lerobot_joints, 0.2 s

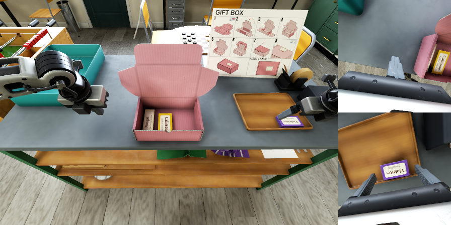R joints 51 77 -70 87 -101 54 11, 455 -482 892, 30 0 -95, 0 -100 0, 106. L joints 80 59 -93 118 -114 75 63, 431 233 955, 26 0 -97, 0 -100 0, 0. Torso joints 480. Base. Head 0 52. Camera 116 -1 1346, 62 0 -78, 0 -100 0
{"right_j1.pos": 51.2, "right_j2.pos": 77.1, "right_j3.pos": -70.3, "right_j4.pos": 87.2, "right_j5.pos": -101.3, "right_j6.pos": 54.2, "right_j7.pos": 11.4, "right_grip.pos": 96, "left_j1.pos": 79.5, "left_j2.pos": 59.3, "left_j3.pos": -93.2, "left_j4.pos": 118.1, "left_j5.pos": -114.2, "left_j6.pos": 74.6, "left_j7.pos": 62.8, "left_grip.pos": 0, "t1.pos": 479.6, "forward.pos": 0.0, "left.pos": 0.0, "turn_left.pos": 0.0, "pan.pos": 0.0, "tilt.pos": 51.6}

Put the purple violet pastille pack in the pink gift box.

{"right_j1.pos": 51.3, "right_j2.pos": 77.1, "right_j3.pos": -70.3, "right_j4.pos": 87.1, "right_j5.pos": -101.6, "right_j6.pos": 54.2, "right_j7.pos": 11.6, "right_grip.pos": 96, "left_j1.pos": 79.5, "left_j2.pos": 59.2, "left_j3.pos": -93.2, "left_j4.pos": 118.1, "left_j5.pos": -114.2, "left_j6.pos": 74.7, "left_j7.pos": 62.8, "left_grip.pos": 0, "t1.pos": 479.7, "forward.pos": 0.0, "left.pos": 0.0, "turn_left.pos": 0.0, "pan.pos": 0.0, "tilt.pos": 51.6}
